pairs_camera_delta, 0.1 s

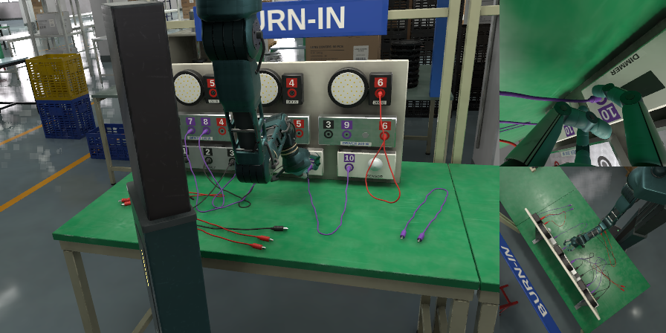R 200 20 1502, 48 35 81, -7 -90 43, 38, tips 0 30 106, 22 13 152, -22 13 152. Base. Camera 676, -7 -92 -39

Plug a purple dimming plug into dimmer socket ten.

position x=+0 y=+0 z=+0 grip=-28 thumb thumb_x=+0 thumb_y=+0 thumb_z=+0 index index_x=-20 index_y=-12 index_z=-9 middle middle_x=+20 middle_y=-12 middle_z=-9 | base forward=+0 left=+0 turn_left=+0.0
